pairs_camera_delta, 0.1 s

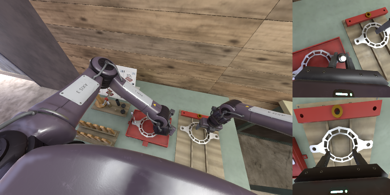R 387 217 708, 0 58 82, 97 20 -15, 72. L 140 178 680, 32 18 93, 77 53 -37, 23. Base. Camera 791, 0 -58 -82

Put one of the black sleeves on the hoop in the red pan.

R: position x=+0 y=+0 z=+0 | L: position x=+0 y=+18 z=+25 rotation rx=-0.1 ry=-0.1 rz=+0.1 grip=-23
